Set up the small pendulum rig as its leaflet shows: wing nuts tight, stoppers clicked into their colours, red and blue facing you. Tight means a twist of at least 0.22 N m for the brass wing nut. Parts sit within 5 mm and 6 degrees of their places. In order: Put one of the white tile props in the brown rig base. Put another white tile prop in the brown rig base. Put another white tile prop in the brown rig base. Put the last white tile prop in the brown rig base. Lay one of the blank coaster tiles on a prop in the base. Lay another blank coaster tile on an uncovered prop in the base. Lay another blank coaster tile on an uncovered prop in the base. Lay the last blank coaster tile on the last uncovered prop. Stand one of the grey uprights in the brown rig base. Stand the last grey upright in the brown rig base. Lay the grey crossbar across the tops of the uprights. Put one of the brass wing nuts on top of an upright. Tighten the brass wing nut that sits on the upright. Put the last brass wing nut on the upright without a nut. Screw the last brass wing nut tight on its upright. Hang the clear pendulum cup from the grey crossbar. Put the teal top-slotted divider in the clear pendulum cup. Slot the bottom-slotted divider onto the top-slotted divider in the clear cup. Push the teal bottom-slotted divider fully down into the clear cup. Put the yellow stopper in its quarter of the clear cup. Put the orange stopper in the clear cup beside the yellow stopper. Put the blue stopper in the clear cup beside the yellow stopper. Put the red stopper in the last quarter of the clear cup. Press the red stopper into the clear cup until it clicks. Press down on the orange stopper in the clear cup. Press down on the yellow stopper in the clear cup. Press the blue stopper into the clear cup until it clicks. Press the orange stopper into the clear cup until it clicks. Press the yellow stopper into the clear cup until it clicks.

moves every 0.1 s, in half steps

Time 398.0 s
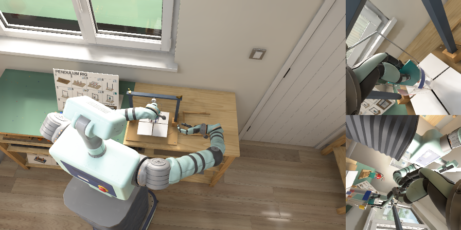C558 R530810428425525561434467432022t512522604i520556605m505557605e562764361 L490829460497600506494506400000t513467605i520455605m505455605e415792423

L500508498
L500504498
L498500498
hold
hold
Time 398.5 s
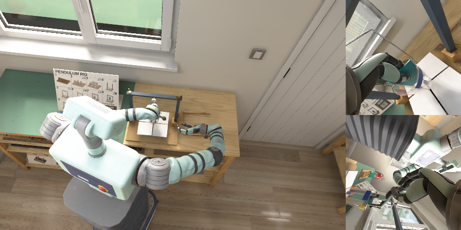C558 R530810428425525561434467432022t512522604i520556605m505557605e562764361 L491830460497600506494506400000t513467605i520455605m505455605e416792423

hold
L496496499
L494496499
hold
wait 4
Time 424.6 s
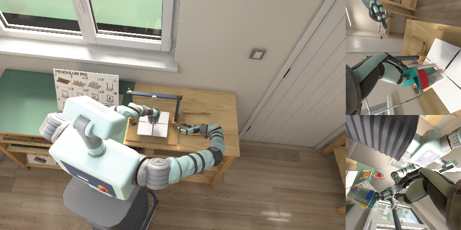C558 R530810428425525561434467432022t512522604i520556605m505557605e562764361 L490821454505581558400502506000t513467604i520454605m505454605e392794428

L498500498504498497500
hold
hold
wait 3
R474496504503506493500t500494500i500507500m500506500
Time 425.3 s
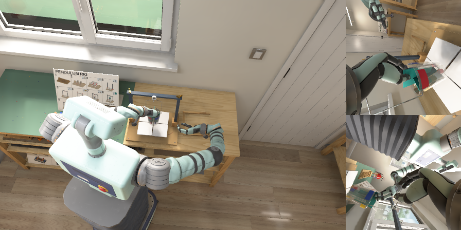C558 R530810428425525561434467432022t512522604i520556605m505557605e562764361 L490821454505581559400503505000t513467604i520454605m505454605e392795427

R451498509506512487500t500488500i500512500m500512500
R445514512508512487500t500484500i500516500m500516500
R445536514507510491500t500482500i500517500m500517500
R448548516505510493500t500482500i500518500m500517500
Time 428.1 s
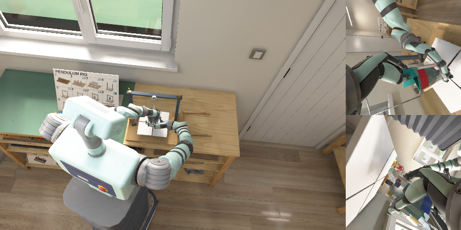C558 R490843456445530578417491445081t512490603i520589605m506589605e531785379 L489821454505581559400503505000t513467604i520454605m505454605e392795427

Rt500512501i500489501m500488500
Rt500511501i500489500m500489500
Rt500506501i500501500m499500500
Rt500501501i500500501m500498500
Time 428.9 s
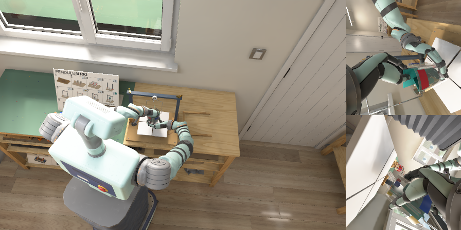C558 R490843456445530578417491445068t513498606i520579606m505580605e531785379 L489821455505581559400503505000t513467604i520454605m505454605e392795427

R500496498
hold
Rt500510501i500495500m500493500
hold
hold
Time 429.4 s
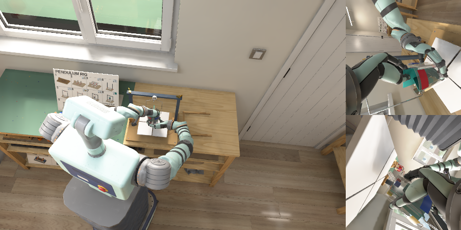C558 R490843456445530578417491445066t513499606i520578606m506579605e531784379 L489821455505581559400503505000t513467604i520454605m505454605e392795427

hold
R502496498
hold
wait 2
R498498498502502500500 L498498498500502500500
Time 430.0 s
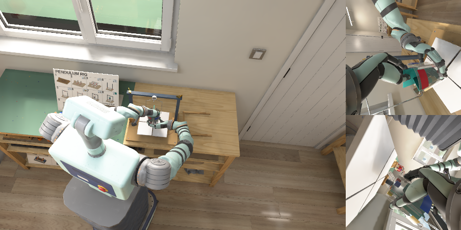C558 R490843456445530578417491445066t512499606i520578606m506579605e531784379 L489821455505581559400503505000t513467604i520454605m505454605e392795427

R498498498506502499500
R500498500508502499500 L498498498
R500500502508502499500 L497500496502502500500
R499500504508502499500 L497500496502504500500
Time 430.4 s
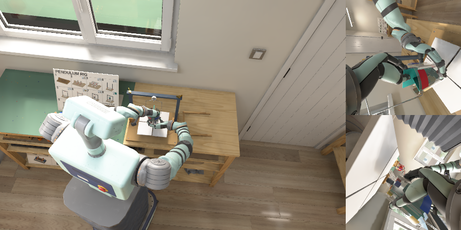C558 R490844457447526580416494446066t512499606i520578606m506579605e530785379 L489822455506580559400503506000t513467604i520454605m505454605e391795427

R499500504510504499500 L497500496500504500500
R498500502510504499500 L498502498
R498500502510502499500 L498502498500502500500
R498500502508502499500
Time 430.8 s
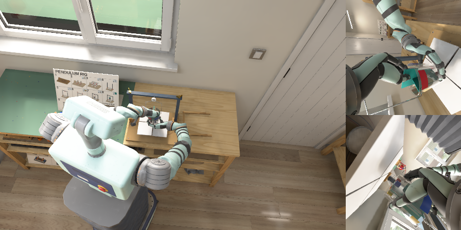C558 R490844458449521583415499448066t512499606i520578606m506579605e528787379 L489823454508580559400503509000t513467604i520454605m505454605e390795428

R498498502506502499500 L498498498500502500500
L498496498
L500492498
R499496496 L500488498
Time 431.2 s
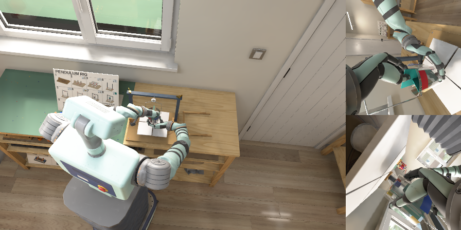C558 R490845459449519584414501448066t512499606i520578606m506579605e526787379 L489823454508581559401503510000t513467604i520454605m505454605e390794428

L499486496
L499488496
L498490498
L498492498i499501500
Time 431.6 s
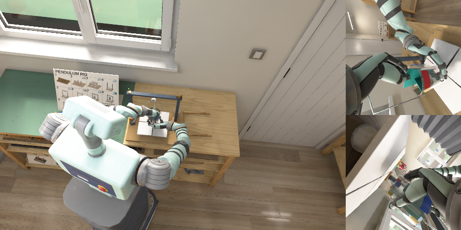C558 R490845459449519584414501448066t512499606i520578606m506579605e526787379 L489821454508581559401503510000t513467604i520454605m505455605e390794428

hold
Rt500509501i499494501m499492500 L500496498
hold
hold
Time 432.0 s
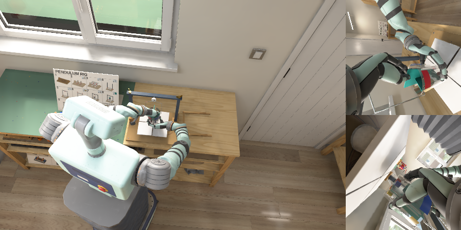C558 R490845459449519584414501448066t513499605i520577606m505578606e526787379 L489820454508581559401503510000t513466604i520454605m505455604e390794429

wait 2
Lt500499500i500501500
Lt500501500i500499500m500499500
Lt500502500i500498500m500498500
Lt500503500i500498500m500497500
Li500497500
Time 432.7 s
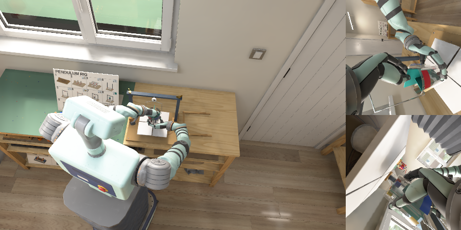C558 R490845459449519584414501448066t513498605i520577606m505578606e526787379 L489820454508581559401503510003t513468604i520452606m505453604e390794429

Lt500502500m500498500
Lt500502500m500498501
hold
L498500500494500501500
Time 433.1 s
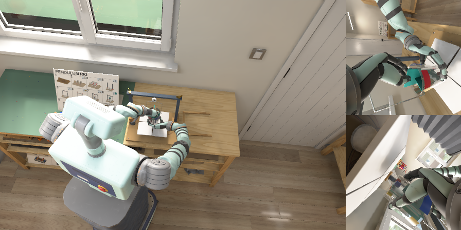C558 R490845459449519584414501448066t513498605i520577606m505578606e526787379 L489821454508581558401503510008t512471604i520450606m505451605e390794429

Rt498510501i500495500m500494500 L500504502490500501500
L500506502488500504500t500501500
L500504500488498504500
L498504502488498502500
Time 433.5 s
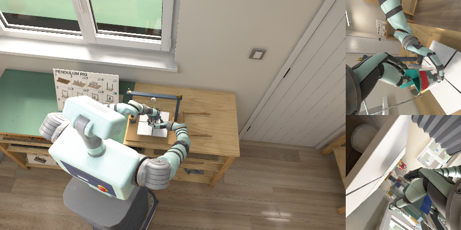C558 R490845459449519584414501448066t512498605i520577606m505578606e526787379 L489823455506586551400501509009t512471604i520450606m505451605e391793430

L500504502488500502500
hold
hold
hold
Lt500496500i500506500m501505500
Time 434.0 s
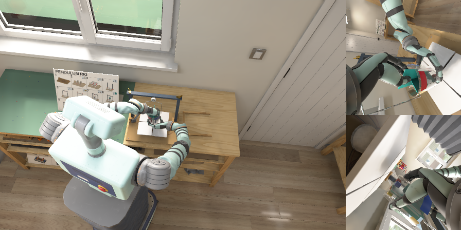C558 R490845459449519584414501448066t512498605i520577606m505578606e526787379 L489823455505588547400501509008t512471604i520450606m505451605e392792431

hold
Li500506500m500505500
Lt500496501i500505500m500504500
Lt500496500m500501499
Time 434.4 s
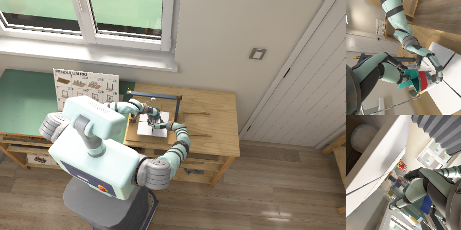C558 R490845459449519584414501448066t512498605i520577606m505578606e526787379 L489823455505588547400501509000t512468605i521456606m506456606e392792431

Lt501497499m500502499
L498496498t501492496i498504498m499504497
Rt501510501 L498492498t502487494i498506497m499507497
L498490498i498506497m499506497
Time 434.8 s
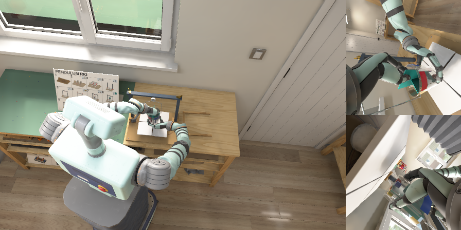C558 R490845459449519584414501448066t511499605i520577606m505578606e526787379 L489823455505588547400501509000t512468604i520458605m505457605e392792431

L498488498
Lm500504498
L498494498
hold
hold
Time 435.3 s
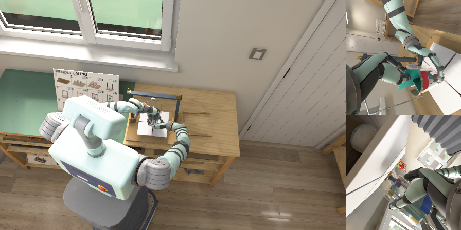C558 R490845459449519584414501448066t512499605i520577606m505578606e526787379 L489822455505588547400501509000t513468604i519458605m506458605e392791431

hold
hold
L500498500498500502500
L500498500499500504500
L502498500499502504500
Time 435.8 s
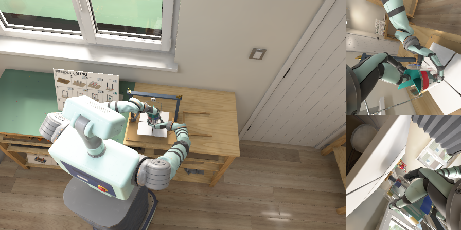C558 R490845459450519584414501448066t512499605i520577606m505578606e526787379 L489822455504588547400500509000t513468604i519458605m506458605e393791432

L502498500499502504500
hold
hold
hold
hold
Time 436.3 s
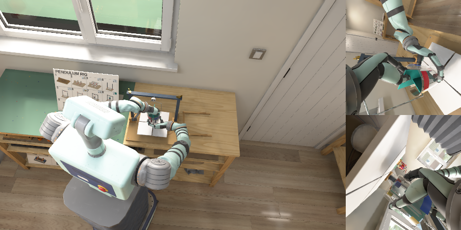C558 R490845459449519584414501448066t512499605i520577606m505578606e526787379 L490822456503589546400498509000t512468604i519458605m506458605e393790432

hold
L500498498500498500500
L500498498500496502500
L500500498500496502500
L500500498502496500500t501486495i499504498m499503498
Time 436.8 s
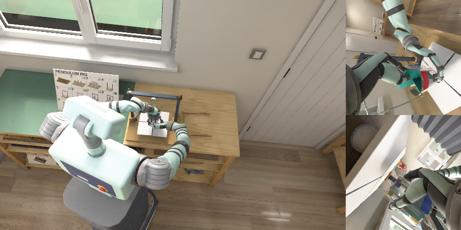C558 R490845459449519584414501448066t512499605i520577606m505578606e526787379 L490822456501589546400497507000t512468604i519458605m506458605e394790432

L498498498502498500500
hold
hold
hold
hold
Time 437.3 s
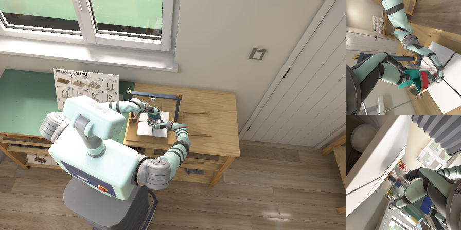C558 R490845459449519584414501448066t512499605i520577606m505578606e526787379 L490822456501588547400497506000t512468604i519458605m505457605e394791432

L500498498500498500500
L500500498
L498502498
L498504498
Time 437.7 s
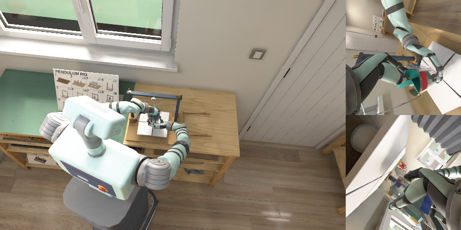C558 R490845459449519584414501448066t512499605i520577606m505578606e526787379 L490823456500589546400497505000t512468604i519458605m505457605e394791431

L498504498
L500502498
L500502500
hold
